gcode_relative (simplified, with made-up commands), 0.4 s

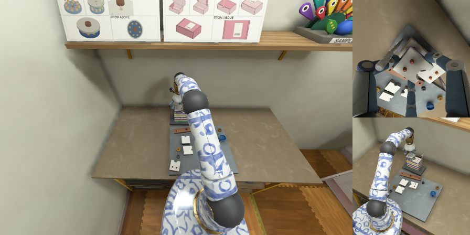R 658 146 156, 6 3 -100, 19 -98 -2, 62, tips 0 -36 146, 36 18 146, -35 20 146. Base. Camera 18 152 776, 66 1 -75, 1 -100 0

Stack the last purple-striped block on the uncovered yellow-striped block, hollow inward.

G91 G1 X4.5 Y5.9 Z-6.9 A0.5 B1.0 C-0.5 S46.8
M100 (index) 0.0 1.0 0.0
